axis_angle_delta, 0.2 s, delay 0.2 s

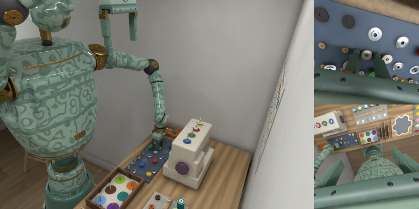R 381 11 712, 6 0 -100, 0 -100 0, 110. L 333 396 20, 0 -1 -100, 1 -100 1, 31. Base. Camera 801 -520 847, -42 78 -46, 87 50 4

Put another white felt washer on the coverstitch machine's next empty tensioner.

right position: 0.0 0.0 0.0
left position: 0.0 0.0 0.1; rotation: -0.87 -0.48 -0.09 0.2; gripper: 1.8
base: 0.0 0.0 0.0
